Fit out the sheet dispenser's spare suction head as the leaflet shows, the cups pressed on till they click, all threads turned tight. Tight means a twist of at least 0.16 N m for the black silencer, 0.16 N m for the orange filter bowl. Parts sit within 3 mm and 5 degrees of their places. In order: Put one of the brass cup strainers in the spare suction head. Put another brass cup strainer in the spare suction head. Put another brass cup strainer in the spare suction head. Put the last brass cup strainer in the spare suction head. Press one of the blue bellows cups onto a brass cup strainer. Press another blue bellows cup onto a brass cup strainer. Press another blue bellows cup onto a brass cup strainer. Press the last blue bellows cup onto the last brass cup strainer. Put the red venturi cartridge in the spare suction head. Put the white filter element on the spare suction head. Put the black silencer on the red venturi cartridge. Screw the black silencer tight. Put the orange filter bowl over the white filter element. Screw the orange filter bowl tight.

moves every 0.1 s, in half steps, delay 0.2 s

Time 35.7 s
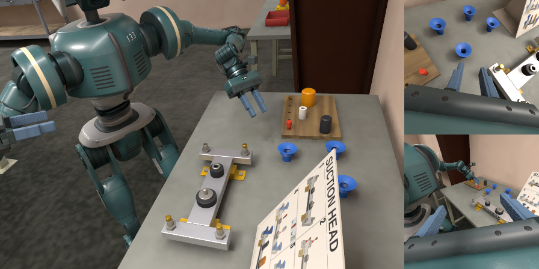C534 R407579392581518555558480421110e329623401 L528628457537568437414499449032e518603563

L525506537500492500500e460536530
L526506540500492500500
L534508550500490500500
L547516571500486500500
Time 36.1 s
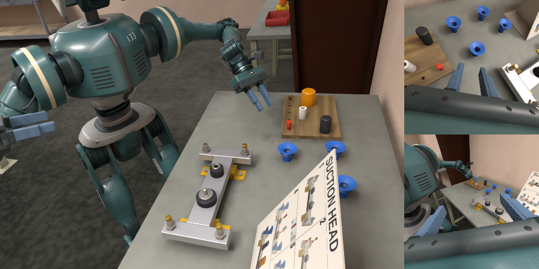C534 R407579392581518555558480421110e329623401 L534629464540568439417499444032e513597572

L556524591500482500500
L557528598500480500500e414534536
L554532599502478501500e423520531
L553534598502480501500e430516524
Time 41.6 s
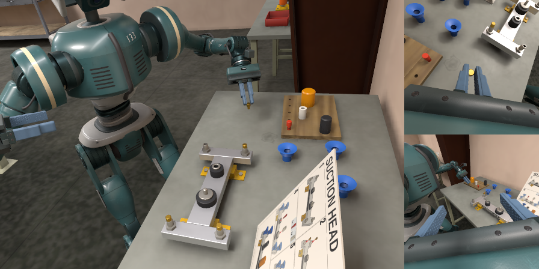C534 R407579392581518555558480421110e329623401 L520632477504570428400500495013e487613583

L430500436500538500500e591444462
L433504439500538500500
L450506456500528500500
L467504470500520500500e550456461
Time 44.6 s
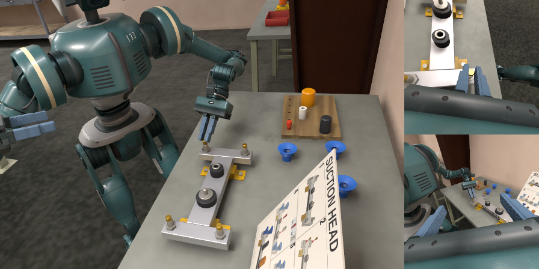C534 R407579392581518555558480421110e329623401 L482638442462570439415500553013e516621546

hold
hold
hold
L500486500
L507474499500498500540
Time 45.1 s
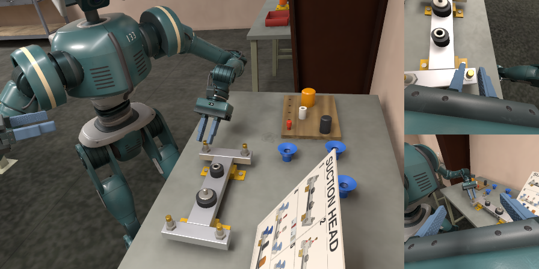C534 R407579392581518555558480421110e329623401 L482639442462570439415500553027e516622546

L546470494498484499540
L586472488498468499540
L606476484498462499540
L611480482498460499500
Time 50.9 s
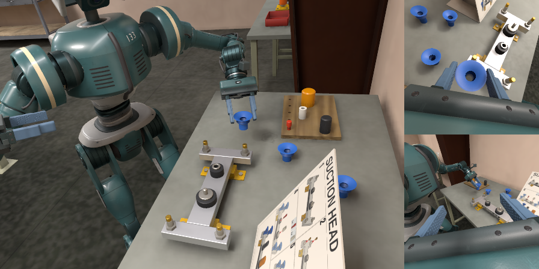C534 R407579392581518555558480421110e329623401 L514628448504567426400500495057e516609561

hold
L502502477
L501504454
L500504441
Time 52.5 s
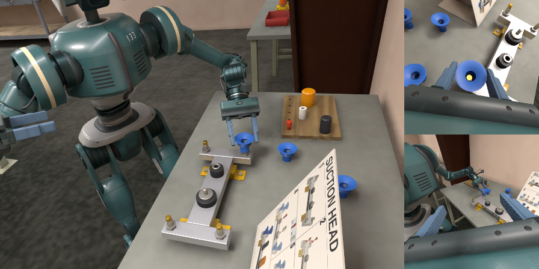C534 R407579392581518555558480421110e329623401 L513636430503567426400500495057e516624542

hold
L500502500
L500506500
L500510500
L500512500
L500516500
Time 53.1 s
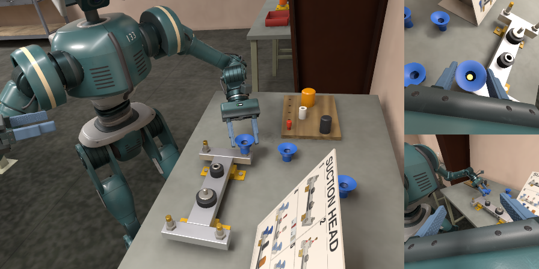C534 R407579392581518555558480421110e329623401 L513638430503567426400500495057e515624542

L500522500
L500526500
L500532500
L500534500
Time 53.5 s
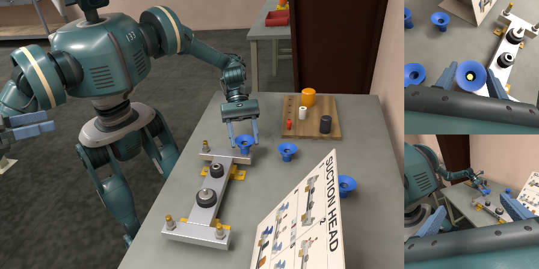C534 R407579392581518555558480421110e329623401 L513638430504566425400500495057e515625543

L501502498502500501500
L500502500505500502500
hold
L501500498
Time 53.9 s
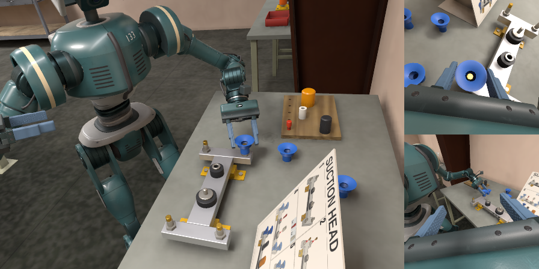C534 R407579392581518555558480421110e329623401 L513639430504565424400501495057e514625544

hold
hold
L498496499501500503500
L498490499
hold
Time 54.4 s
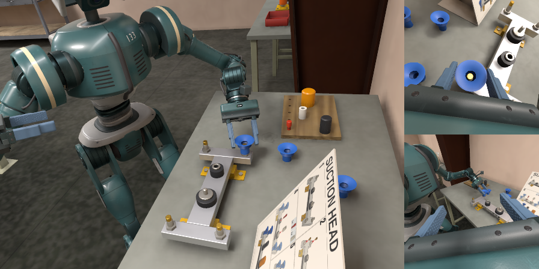C534 R407579392581518555558480421110e329623401 L513639430504566425400501495057e515625543

hold
hold
L498492499499500502514
hold
L499490502
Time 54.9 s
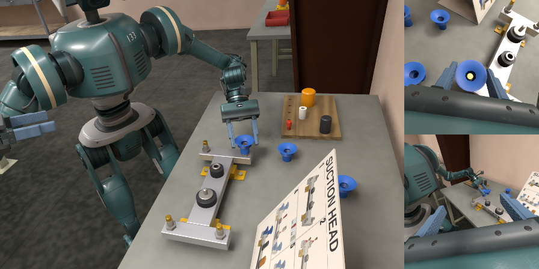C534 R407579392581518555558480421110e329623401 L513639431504568426400500495057e515625542

L502486501
L502474501
L508464497500498500505
L541462477497492501500
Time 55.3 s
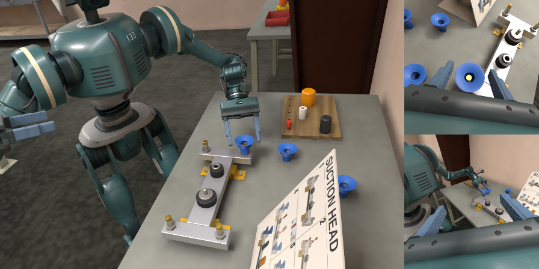C534 R407579392581518555558480421110e329623401 L513636430503567426400500496071e516624541

L577466455497484501500
L595476444498480499500
L599488441496480498500
L600502442496480498500
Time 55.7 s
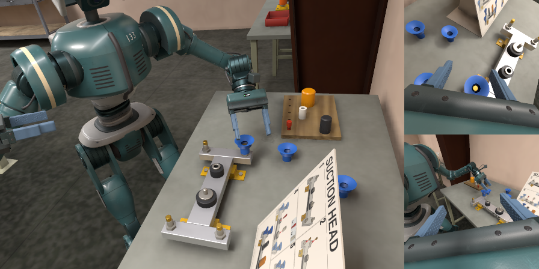C534 R407579392581518555558480421110e329623401 L521628425507566426401499489076e519622535

L600514444496480498500
L599528446496480498500
L596536447495480498500
L594540446495480498500
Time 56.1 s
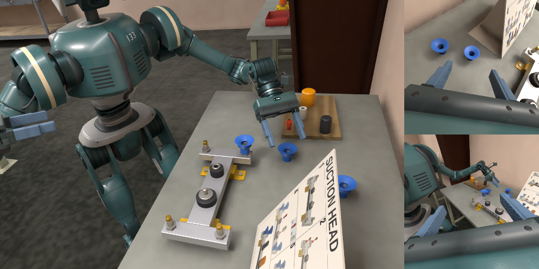C534 R407579392581518555558480421110e329623401 L540627414517565426403499477076e521622521

L591542449496480498500
L580538457496482498500
L566532466497484497500
L546524477499488497500
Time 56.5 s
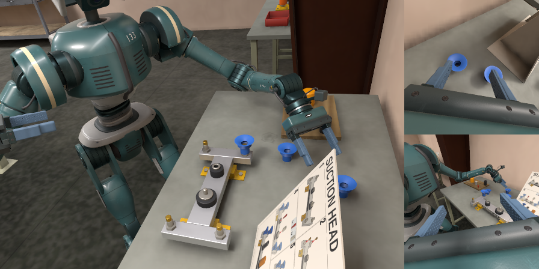C534 R407579392581518555558480421110e329623401 L563636401529563428408498462076e520621508

L528516486
L513508495
L504504500500498500500
hold
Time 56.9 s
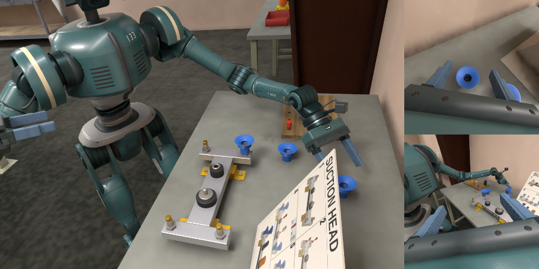C534 R407579392581518555558480421110e329623401 L573641395535562430411499455076e519619499

hold
L500520496501498498500
L501538492
L502548490501500498500
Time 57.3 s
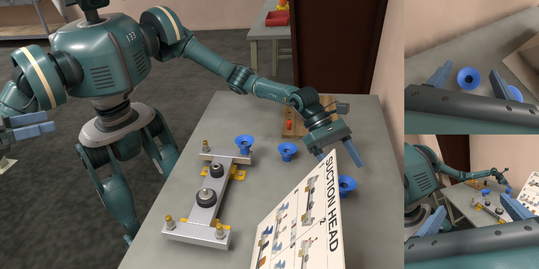C534 R407579392581518555558480421110e329623401 L574642395536562430411499454076e519619499

L501544492
L499534497
L500522500
L500510500
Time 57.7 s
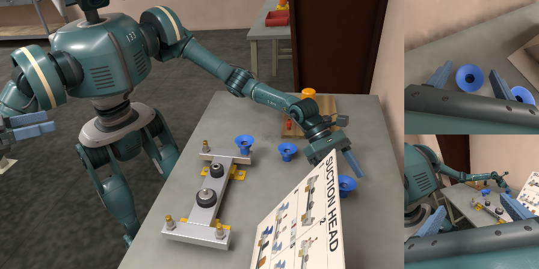C534 R407579392581518555558480421110e329623401 L574650393537562430412500453076e517620496

hold
L500500500
L502500501500500500470
hold
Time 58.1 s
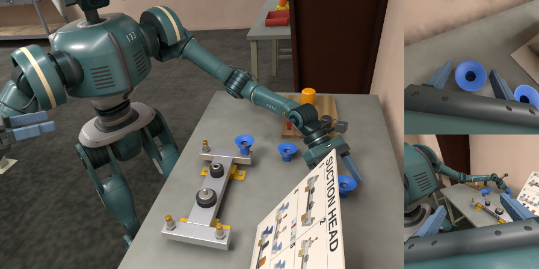C534 R407579392581518555558480421110e329623401 L574654393537562430411500454076e516621496

hold
hold
hold
hold
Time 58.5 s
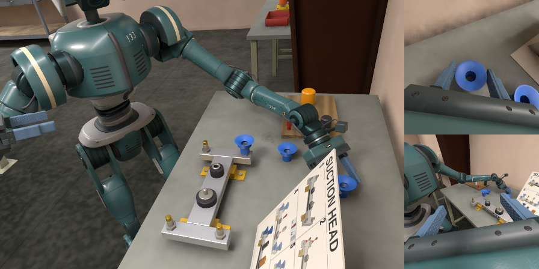C534 R407579392581518555558480421110e329623401 L574654393537562430411500454060e516621496

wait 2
L500488500
L493472497
L463450490500506500500
L430436484500512500500
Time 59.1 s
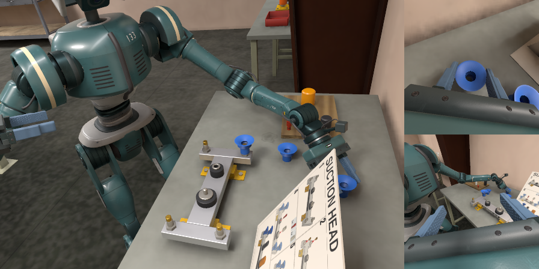C534 R407579392581518555558480421110e329623401 L574654393537562430411500454055e517621496

L412432481500516500500
L406432480500516500500
L402438478500516500500
L399446477500518500500e491504485
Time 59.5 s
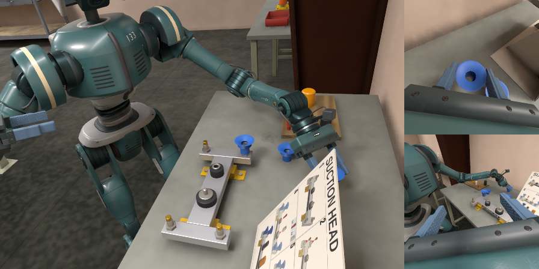C534 R407579392581518555558480421110e329623401 L562640390532561428408500460055e517621498

L392456476502518501500
L390464477502516501500
L388472476500516500500
L389482474500516500500
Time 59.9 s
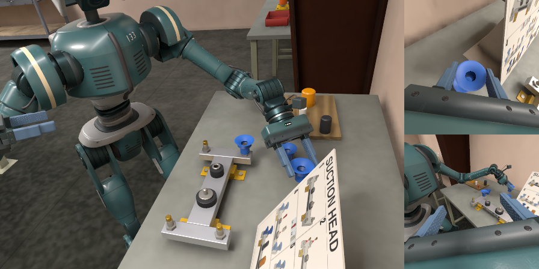C534 R407579392581518555558480421110e329623401 L540628386523561424404500471055e516622496

L384494475500516500500
L384504475500516500500
L386516475500516500500
L392522478502516501500
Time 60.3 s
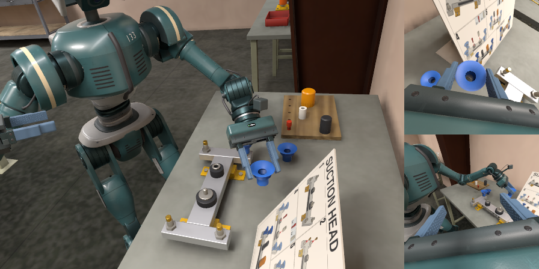C534 R407579392581518555558480421110e329623401 L519624381515561423402501481055e512623490

L413522483502514501500
L440518488500510500500
L468512494
hold
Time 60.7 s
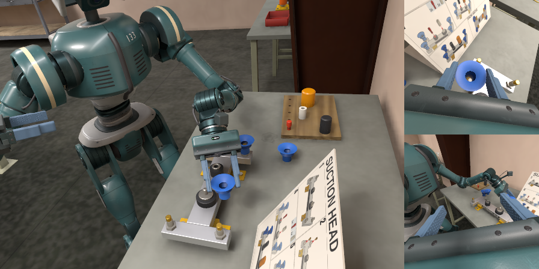C534 R407579392581518555558480421110e329623401 L493627376506562422400501493055e505626485

hold
hold
hold
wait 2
L502500501
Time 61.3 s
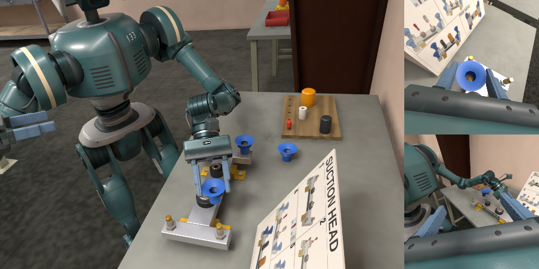C534 R407579392581518555558480421110e329623401 L489629376504562421400501495055e504627484

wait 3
L502500477
L503500455
L504500443
L504500443
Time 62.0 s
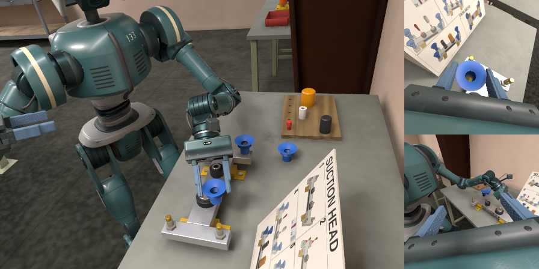C534 R407579392581518555558480421110e329623401 L490629374504562421400500495055e503627483

L503498449
L504500462
L502504477
L502508490
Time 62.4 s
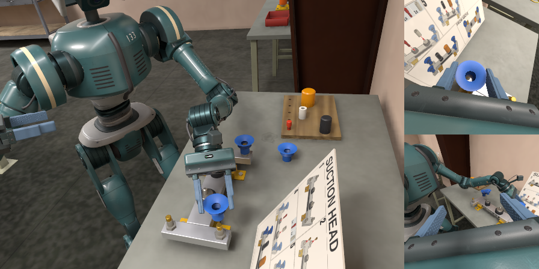C534 R407579392581518555558480421110e329623401 L490629362504562422400500496055e500622474

L501518498
L500524500
L500530500
L500530500
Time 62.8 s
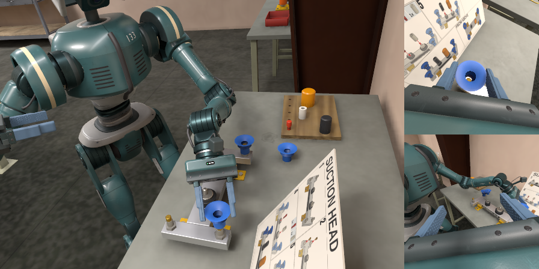C534 R407579392581518555558480421110e329623401 L491631359504562421400500495055e499621472

L500520500
hold
hold
hold
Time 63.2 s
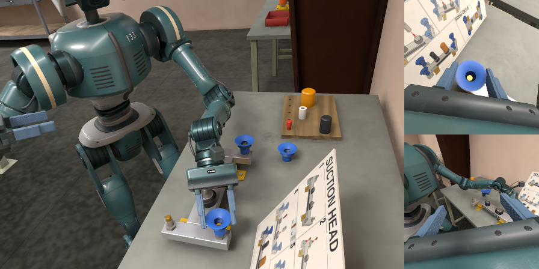C534 R407579392581518555558480421110e329623401 L490637359504562421400500496055e498623473

L500502500
L500508500
L500512500
L500512500
L502512501
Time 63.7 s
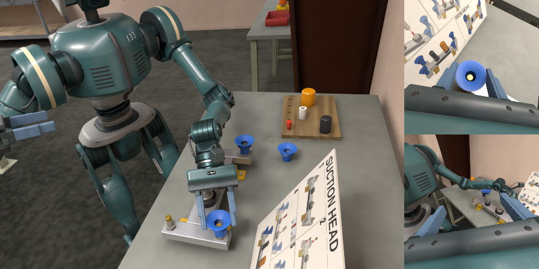C534 R407579392581518555558480421110e329623401 L490637359504562421400500495055e498623474

L502518501
L502522501
L502528501
L502532501
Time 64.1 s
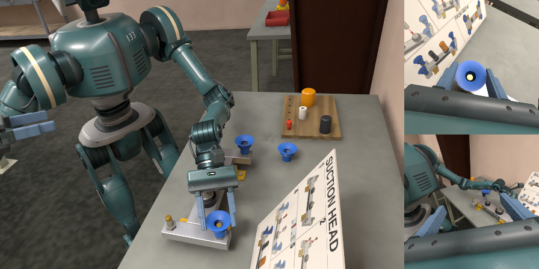C534 R407579392581518555558480421110e329623401 L490638359504560420400500496055e498624474

L504538502
L504540502
L502504496500500500500
L503504499504500500500
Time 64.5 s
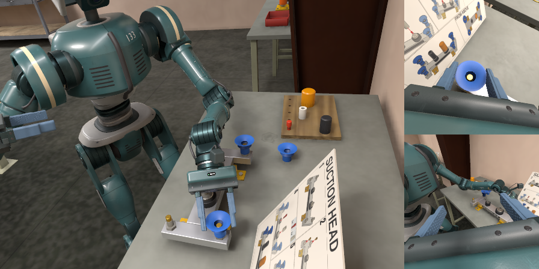C534 R407579392581518555558480421110e329623401 L490638359504559419400500495055e498624475

hold
hold
hold
hold
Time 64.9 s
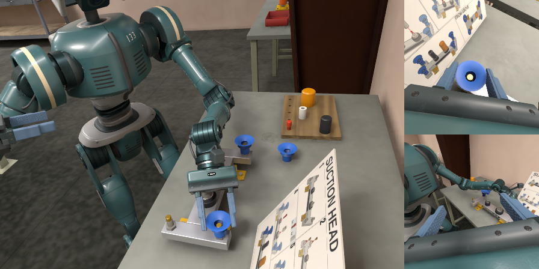C534 R407579392581518555558480421110e329623401 L490638359504560420400500495055e498624474

L502498501503500499500
L502494501
hold
L502492501500500500500
hold
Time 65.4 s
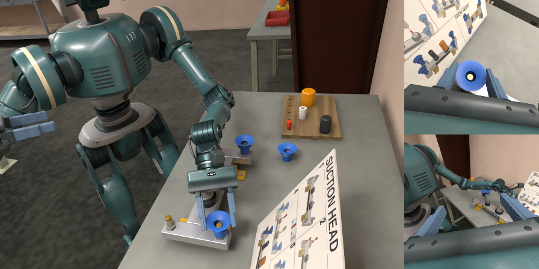C534 R407579392581518555558480421110e329623401 L490638359504562421400500495055e498624474

hold
L502494501500500500517
hold
L500488500
L498482499
L498470499
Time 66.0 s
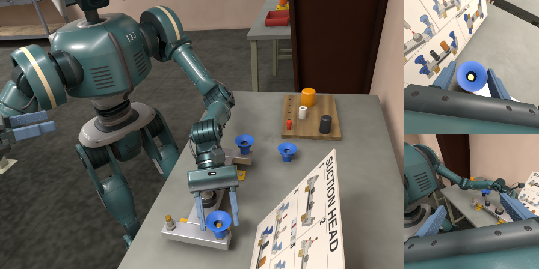C534 R407579392581518555558480421110e329623401 L491637359504562422400501495067e498623474

L505462504499500502505
L540460522499496502500
L578466541500492500500
L597478552500492500500
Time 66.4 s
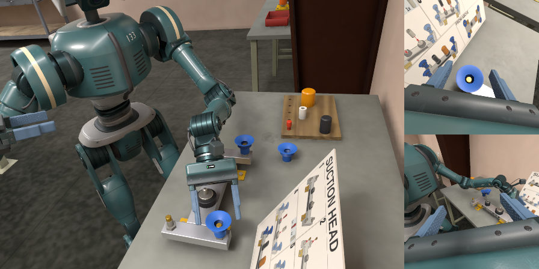C534 R407579392581518555558480421110e329623401 L491632359504562421400500495077e499621473

L600490556500492500500
L598508555500490500500
L597522552500490500500
L597534552500492500500
